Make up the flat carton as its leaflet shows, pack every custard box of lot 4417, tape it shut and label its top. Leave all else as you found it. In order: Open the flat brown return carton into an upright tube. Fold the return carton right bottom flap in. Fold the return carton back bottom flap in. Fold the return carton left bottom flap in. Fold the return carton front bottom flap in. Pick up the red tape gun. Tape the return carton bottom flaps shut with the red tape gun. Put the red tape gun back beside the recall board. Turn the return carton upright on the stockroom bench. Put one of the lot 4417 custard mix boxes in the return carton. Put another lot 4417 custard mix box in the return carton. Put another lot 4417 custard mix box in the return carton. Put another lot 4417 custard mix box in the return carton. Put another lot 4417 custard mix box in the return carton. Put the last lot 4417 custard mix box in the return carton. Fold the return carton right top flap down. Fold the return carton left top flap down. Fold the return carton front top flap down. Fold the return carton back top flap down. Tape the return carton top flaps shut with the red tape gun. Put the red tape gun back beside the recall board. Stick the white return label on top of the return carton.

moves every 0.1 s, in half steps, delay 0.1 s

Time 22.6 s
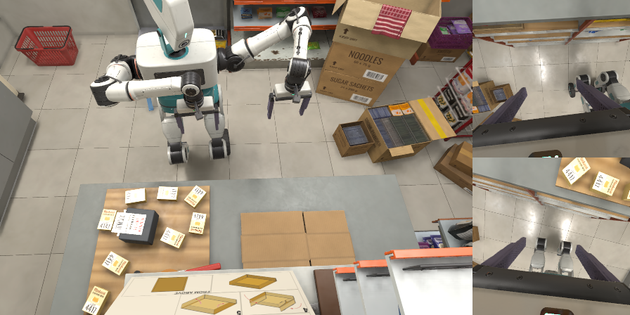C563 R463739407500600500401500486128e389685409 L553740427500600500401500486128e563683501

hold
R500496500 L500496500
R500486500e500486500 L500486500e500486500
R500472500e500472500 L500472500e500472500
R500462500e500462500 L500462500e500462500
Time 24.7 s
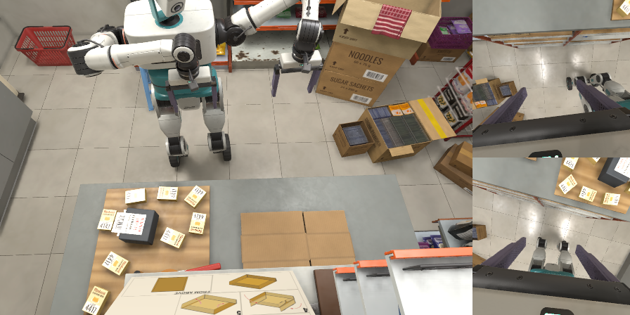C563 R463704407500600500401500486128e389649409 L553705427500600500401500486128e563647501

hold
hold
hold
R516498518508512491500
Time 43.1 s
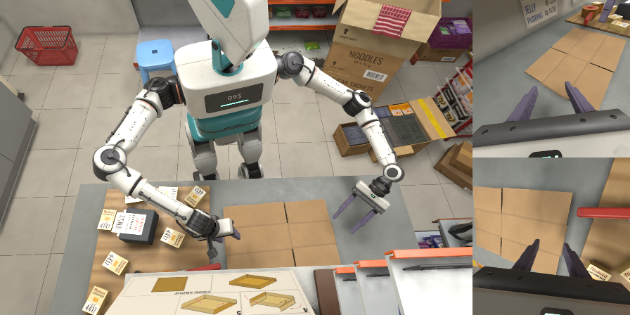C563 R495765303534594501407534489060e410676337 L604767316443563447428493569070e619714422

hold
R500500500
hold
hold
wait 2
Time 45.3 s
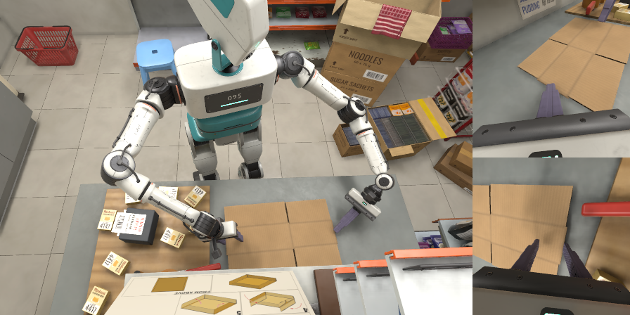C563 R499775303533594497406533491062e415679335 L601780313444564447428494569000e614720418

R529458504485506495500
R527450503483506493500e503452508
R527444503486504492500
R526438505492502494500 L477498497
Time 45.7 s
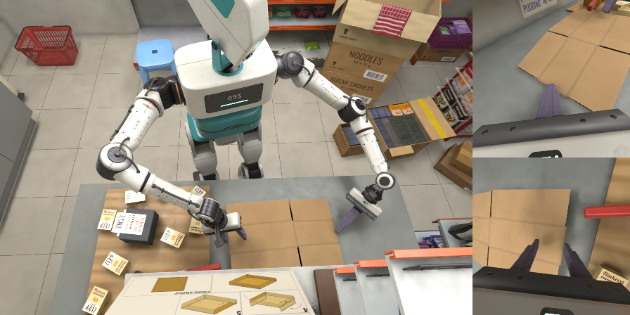C563 R502764303533593484406532491062e415670337 L602780314445564447428495569000e615719418

R522428505496502494500 L463498495
R515422505 L450498496
R519426506 L441498496
R528436506e505472509 L439500495
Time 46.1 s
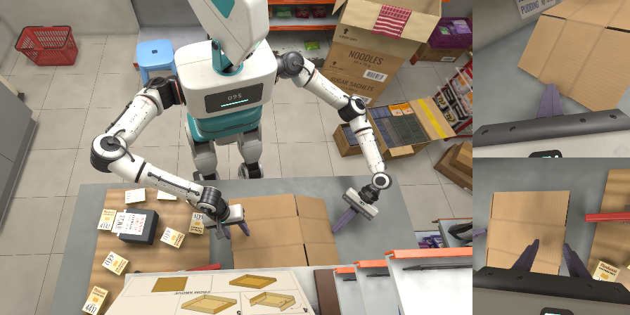C563 R503749304533593482406532492061e414663339 L596779313445564447428495569000e615720420

R538446508 L441500496
R543456508 L442500497
R546468509 L445498496e500500500
R551480509 L447500497
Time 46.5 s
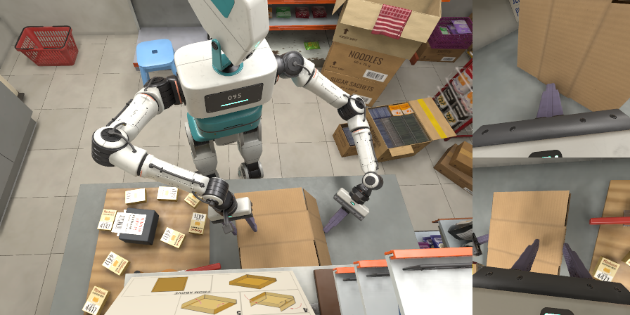C563 R511737304533592482406532491061e419657340 L588779313445564447427495568000e616720422

R552494510502498496500 L447500497
R552506510 L445500496
R552520512 L445500496
R546532509 L454500502
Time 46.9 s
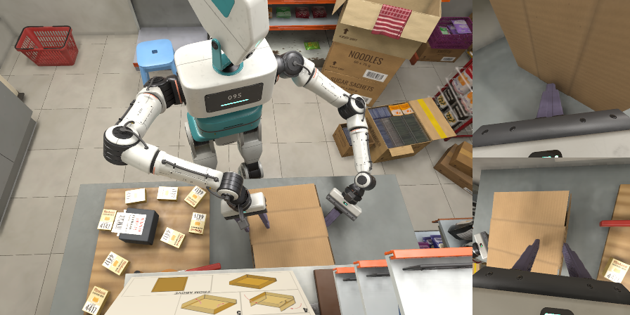C563 R522733306534592481406533491059e428656339 L581779313445564447428494569000e616720422

R532536507e528510495 L494494528
R516534503 L538486553501500503500
R511532500 L553484560500490500500
R520520500 L540490554503480499500
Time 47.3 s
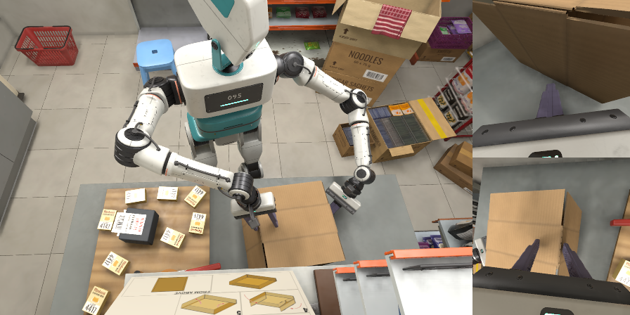C563 R528738307534592483406533491060e433658338 L586777323447564444424494565000e620717432

R524508504 L530490546503470497500
R531510505 L525492539504462495500
R536516503 L518494534503460497500
R540522504 L514494532503462497500
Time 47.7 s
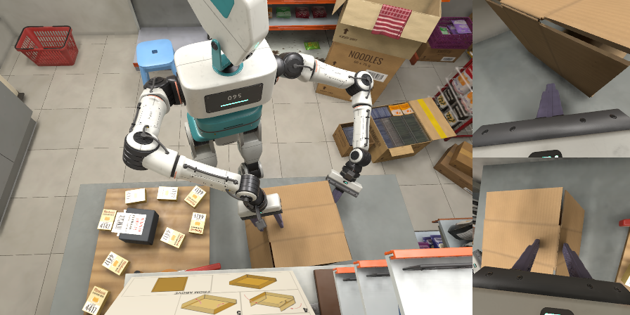C563 R534740308535592483406534491060e439660338 L591775331464567435411495544000e624707446

R544530504 L512494533503464497500
R549540504 L512494533503464497500
R546542505e551522503 L514496534503464497500e498490534
R535540504e541518505 L515494535503460497500e495496531
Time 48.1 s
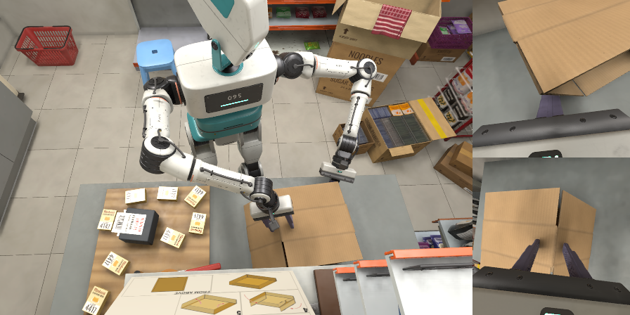C563 R544747309535592483406534491060e450665338 L594774339484569429402497519000e625702454

R525528502 L518492538504456495500
R513514501 L518488538502456494500
R492496499 L514488534498464495500
R459466495 L497488523491480492500
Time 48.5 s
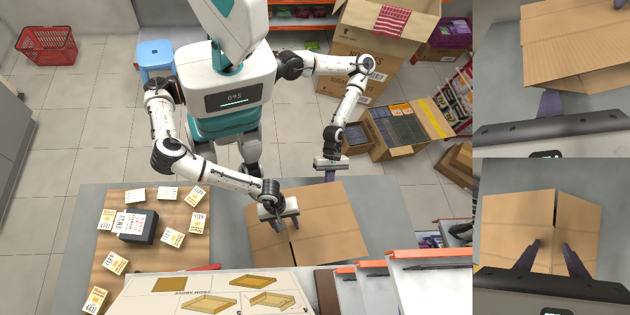C563 R545749309535592483406534491060e453666338 L597772348510569429401501487000e624701458

R428438491 L481488514486494487500
R406436490e403456502 L473486512482502486500
R397450490e397466506 L473486512482502486500
R394468489e396480509 L475488513482502486500
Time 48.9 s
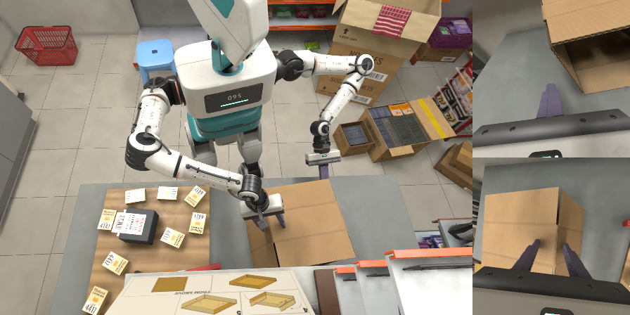C563 R527738307536592482407534491060e433658338 L592769351516559421401508486000e624703460

R396472488e400488514 L473488512482502486500
R403460488e407490519 L473486512482502486500
R415452489504502500500e421492522 L473486512482502486500
R432460490510510498500 L475486513482502486500
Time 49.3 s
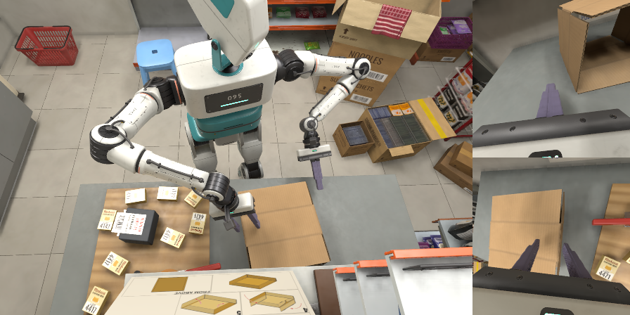C563 R506730305536592483407535492060e413656342 L586766353521546414402517486000e622708461

R448472488515518496500 L478488510485502489500
R462482488520524494500 L489494506492502494500
R468488488522526494500
R470492489523528492500
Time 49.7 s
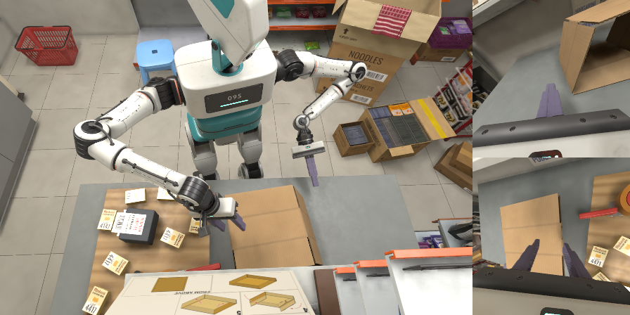C563 R497725303538592490409539512060e405657345 L583764355522539410403521486000e621711462

R470490489523528492500 L501500498
R468490488523526492500
R470490489523526492500
R471490487523528492500e484504506
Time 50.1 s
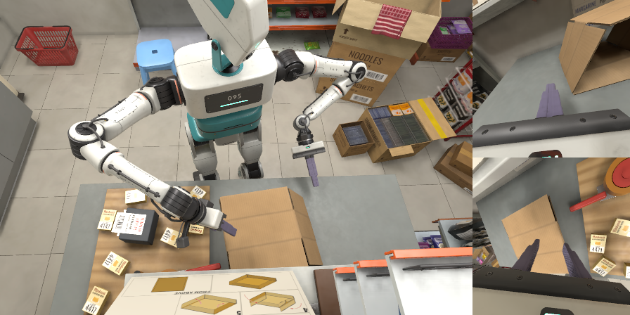C563 R490723300543590497417540538060e400660346 L583764355522539410403521486000e621711462

R471488487523528492500
R470488489523528492500
R471490487523526492500
R471488487523526492500
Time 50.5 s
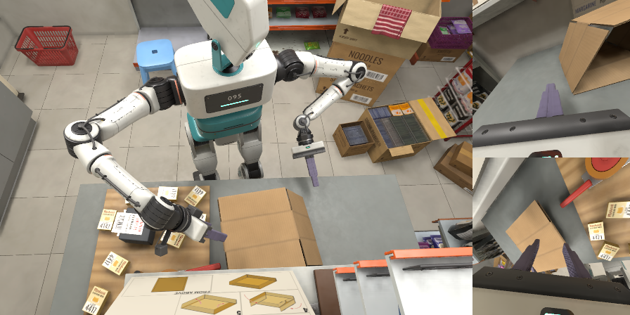C563 R483720298548587503430536561060e396662347 L583764355522539410403521486000e621711462

R471488487523528492500
R471488487523528492500
R471488487523526492500
R471488487521526492500
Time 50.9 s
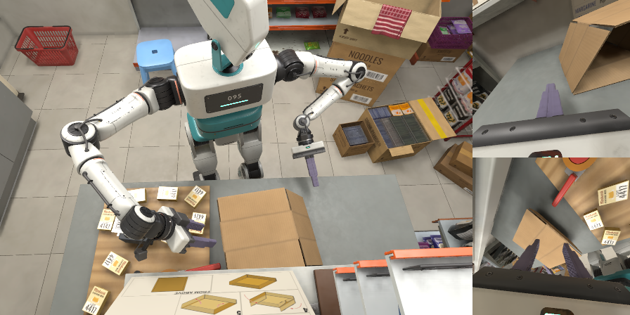C563 R477717295555583508447528580060e393664348 L583764355522539410403521486000e621711462

R471488485521528492500e486502507
R471488485524528491500
R471488485524528491500e485516504
R471490487523526492500e482524505
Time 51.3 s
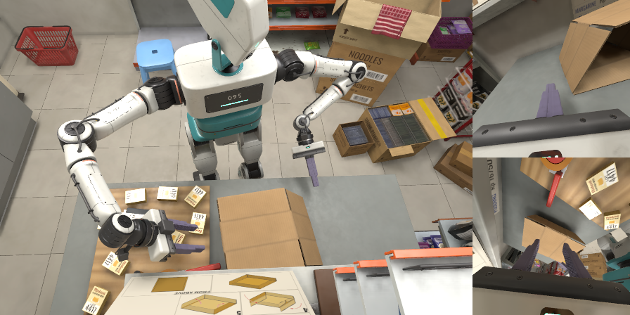C563 R469714291563577509470514594060e389666350 L583764355522539410403521486000e621711462

R471488487523526492500e484518506
R471486485523528492500e489506506
R475488487518522493500
R488494493510512498500
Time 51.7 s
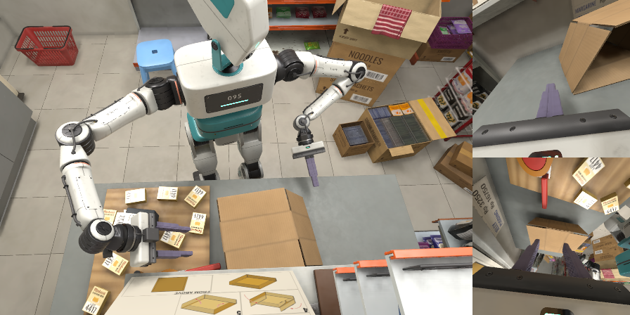C563 R464712289569572509486501599060e386669351 L583764355522539410403521486000e621711462

R496500498
R502500501500500500500
R500500500
hold
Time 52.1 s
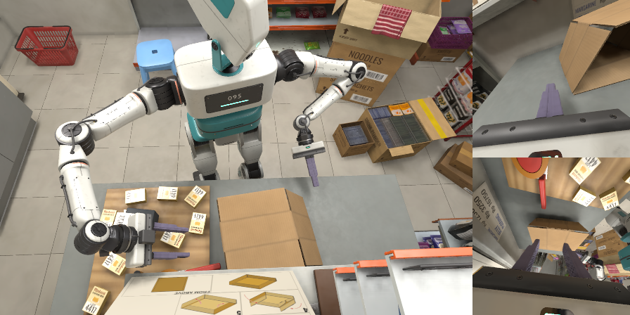C563 R463712289569572509488500599060e386669351 L583764355522539410403521486000e621711462

hold
hold
L500498500
hold
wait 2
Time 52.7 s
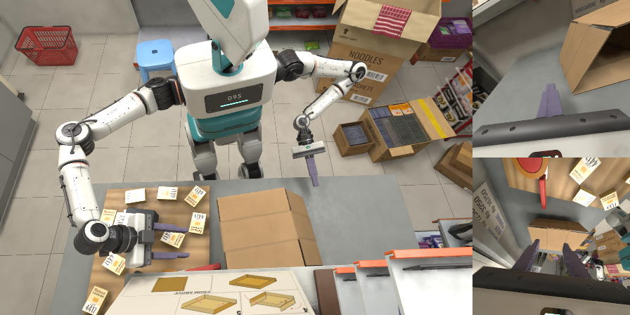C563 R463712289569572509488500599060e386669351 L583764355522539410403521486000e621711462

R500500500500500500480 L472502494498500484540
L443504491496502470500
L433504488496502463500
L436502487494502463500
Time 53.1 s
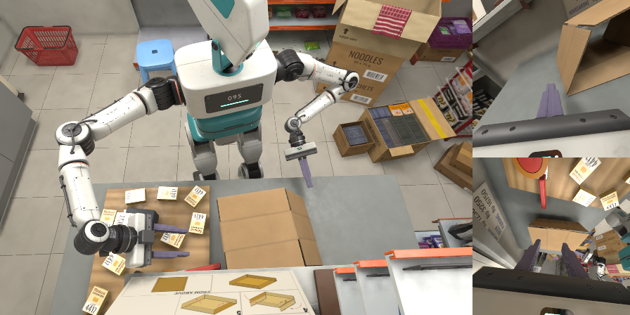C563 R463712289569572509488500599040e386669351 L573765353527532409409538486000e614728458

L437500484494504463500
L443498480495504467500e449566467
L460490457490506478500e466542459
L478482430487508490500
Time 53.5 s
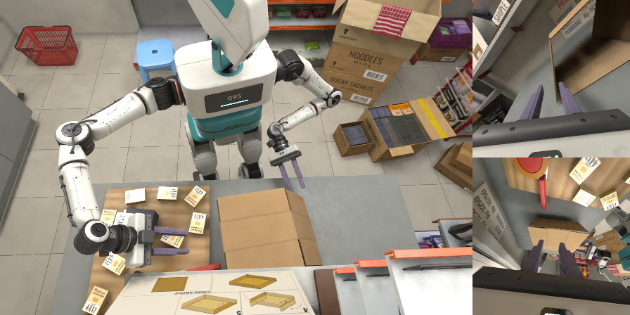C563 R463712289569572509488500599040e386669351 L562764347531519407420558485040e603743451

L491476415487510494500
L496474413488510497500
L500480424492508499500
L502488435496506500500e500498461
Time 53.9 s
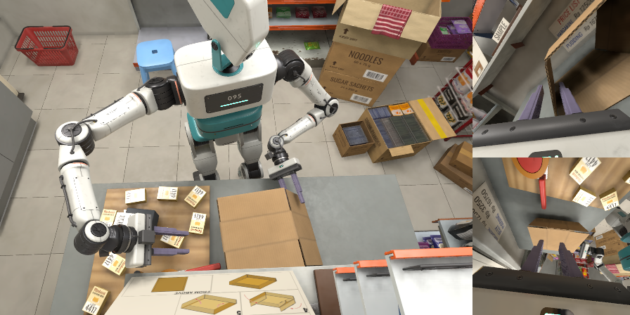C563 R463712289569572509488500599040e386669351 L560759329526510404421559485040e601745441

L503490442497504501500e500496461
L503492447
L503494468
hold
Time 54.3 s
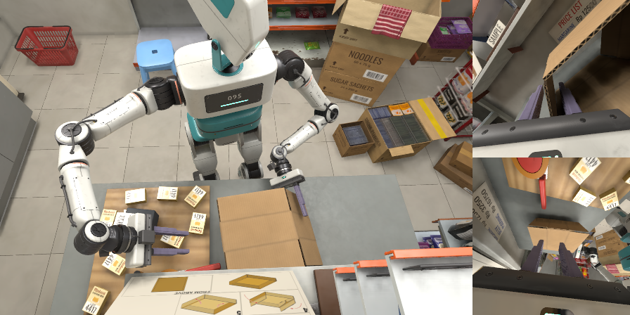C563 R463712289569572509488500599040e386669351 L560757319524509403420558486040e600745434

L502500501
L502500501
hold
hold
L500500500498500499460
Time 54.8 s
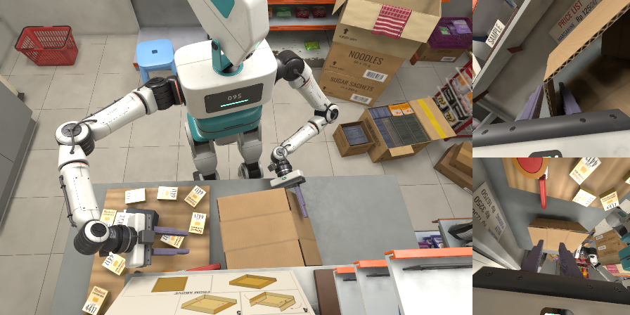C563 R463712289569572509488500599040e386669351 L561757319524509403420558486040e600745434

hold
hold
hold
hold
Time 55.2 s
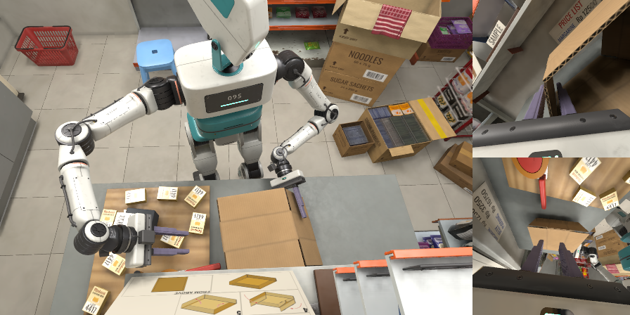C563 R463712289569572509488500599040e386669351 L561757319524508403420558485003e600745434

hold
hold
hold
L500492500500500500500
L500482500
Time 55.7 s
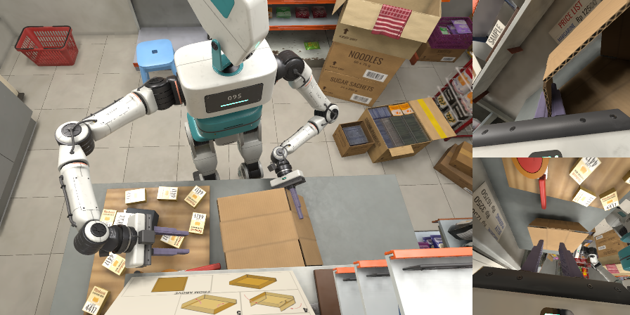C563 R463712289569572509488500599040e386669351 L561756319524509403420558486003e600745434

L500468500504500502500
L502456501514498504500
L500448500525496507500
L498440499535494509500e503478434
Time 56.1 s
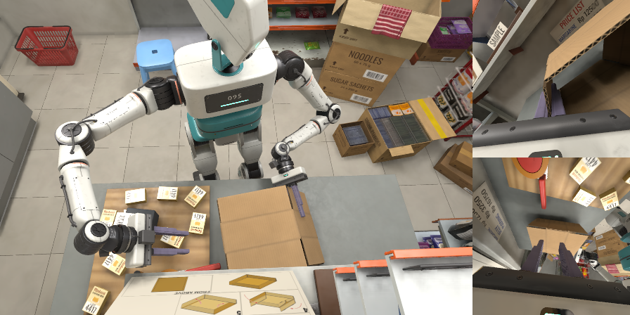C563 R463712289569572509488500599040e386669351 L561747319525520405419557491003e602743430

L496438500544492510500e491474405
L493442501550492511500e474468384
R500500500 L491448500551490513500e457462377
L490456502552488516500
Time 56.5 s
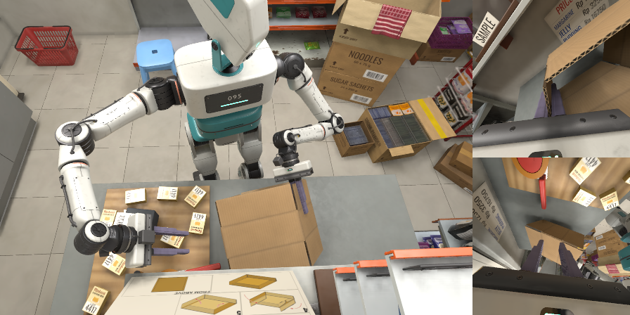C563 R463712289569572509488500599040e386669351 L560734319528554420414552505003e597736406

L488468503550490515500e469426395
L489478504546490515500e513380420
L494482504544488515500e531362444
L498488504545488517500e517378460
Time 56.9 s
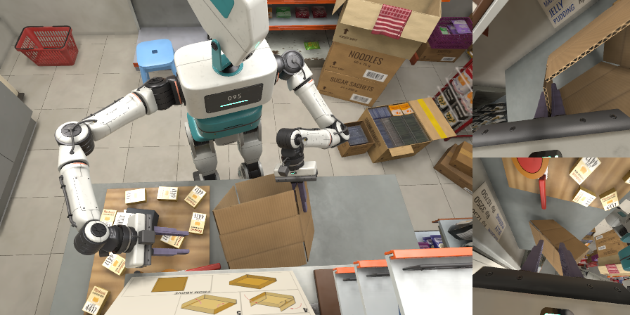C563 R464712289569572509488500599040e386669351 L558728319526581448409539514003e595712388

L495496502548488521500e500408470
L492504503547488523500e484430471
L492510503544490524500e482446477
L493518501541490522500e480458480
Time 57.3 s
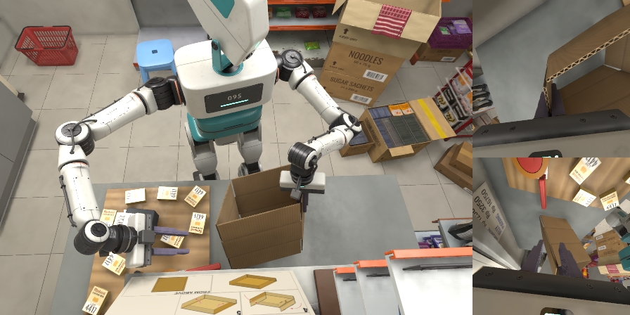C563 R463712289569572509488500599040e386669351 L556729320513598487402515516003e593695381

L495524502535492520500e484466487
L495530502528494516500e487476490
L497534501522494514500e487486490
L498532499514496508500e492494494
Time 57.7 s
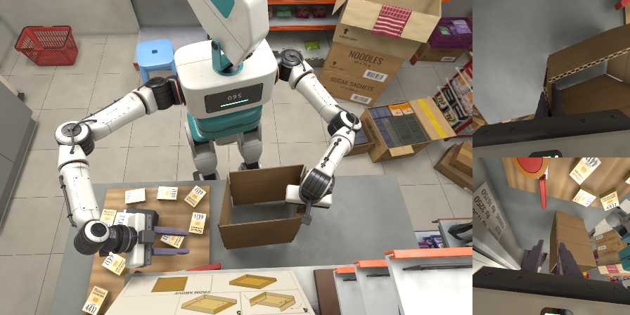C563 R464712289569572509488500599040e386669351 L555735320503600507401502513003e589690378

L500526500507498505500e500500500
L500518500e504500502
L502512501e504502502
L501508498e502502501
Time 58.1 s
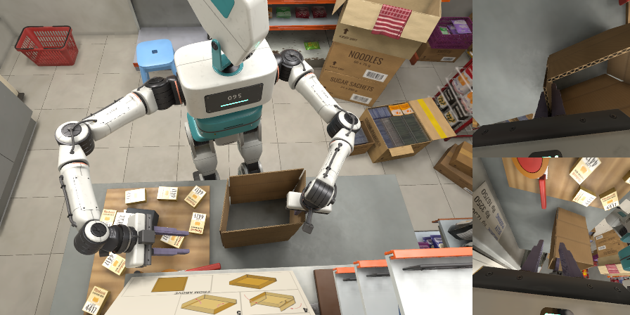C563 R464712289569572509488500599040e386669351 L555740320501599511401500512003e589690378

Le502496501
hold
L500502500
R506504502
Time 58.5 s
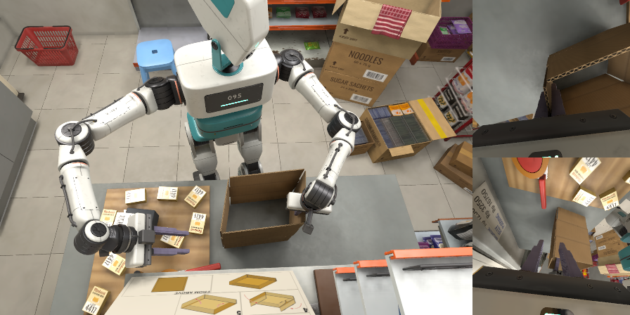C563 R463712289569572509488500599040e386669351 L555740320501599511401500513003e589689378

R532516512
R562528523
R576532526500498500500
R574530526
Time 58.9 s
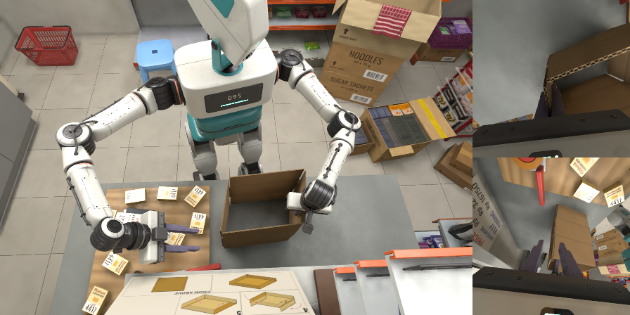C563 R475717293569572509487500599040e388670350 L555740320501599511401500513003e589689378

R566518518
R558506512
R554502512 L496502500498492499500
R553502514 L491502500498486499500e501492498
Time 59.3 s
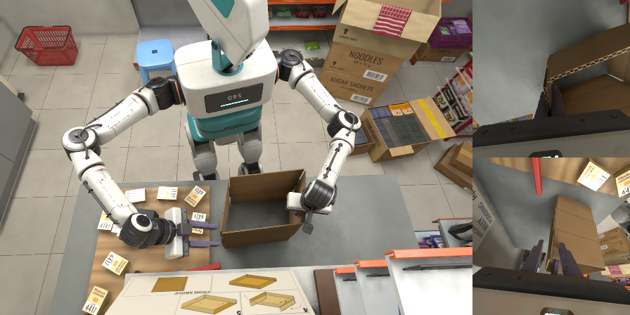C563 R488719296569572509487499599040e393669347 L555740320501599511401500510003e589689378

R549510517 L487502499500480500500e502488501
R548520521e508500497 L484502497499476502500e500484500
R542528523e510510491 L479502498499476502500e498482499
R535534520500500500500e510512491 L481502498499480502500e498488499
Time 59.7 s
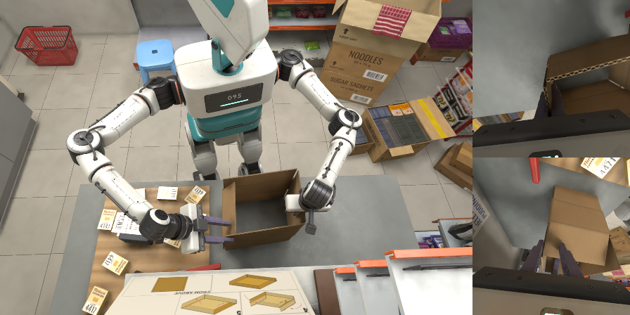C563 R498723300569572509487500599040e396670344 L553740320500599511400500493003e589685378

R528536510 L486502498499488502500
R522536505
R517536496
R513532490
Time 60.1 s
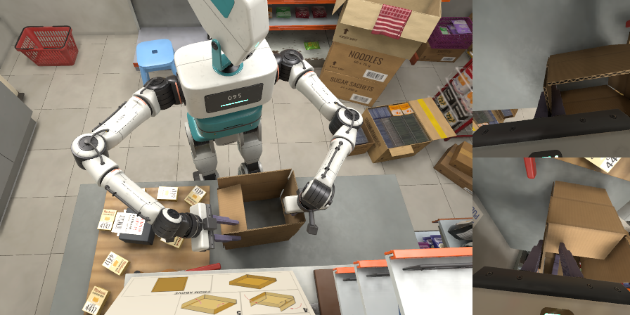C563 R502729301569572509487500599040e398672342 L552740320499599511401500487003e589685378

R510522482
R504510480
R502506486
hold
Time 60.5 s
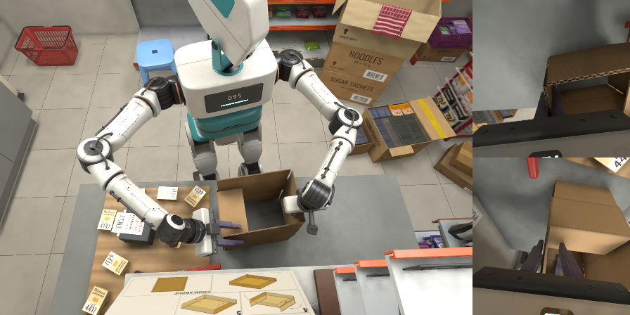C563 R504731298569572510487499599040e401674341 L552740320499599511401500487003e588685378

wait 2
R497506497498500499460 L496504498500502500540
L496504498500502500540
L496504498500502500540
L498504499500502500540
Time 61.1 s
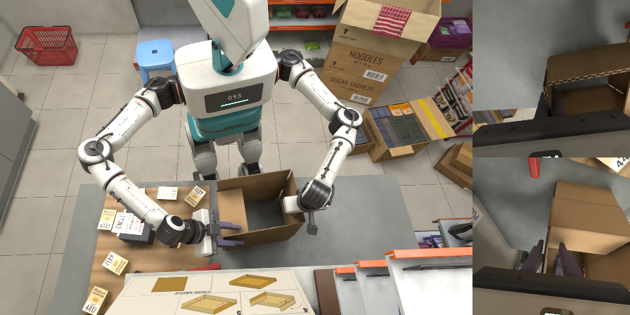C563 R504731298570571509487500599040e401674341 L552740320499599511401500487003e588685378

L498504499500502500540
L498502499498502499540
L500498500498500499540
L500498500500500500523
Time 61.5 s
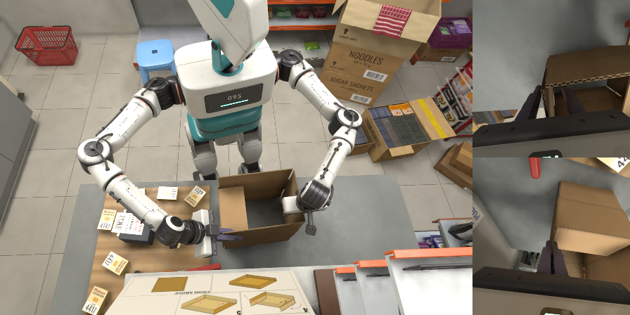C563 R504731298570571509487500599003e401674341 L551740320499599510401500488078e588685378

hold
hold
L496480514494500499500
L489442536481500498500e547466533
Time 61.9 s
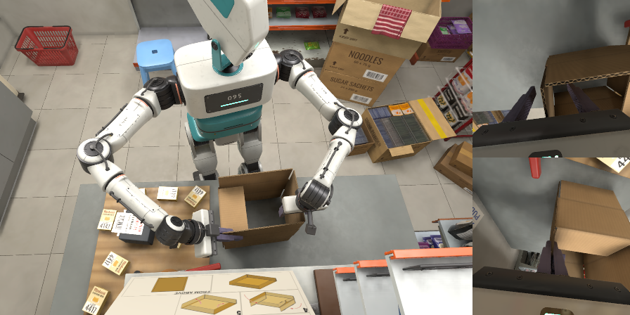C563 R504731298570571509487500599003e401674341 L551740321499599510401500488080e590685379

L470410555471500496500e554444545
L445396566469498495500e534436537
L432418551477498499500
L430466520489500500500
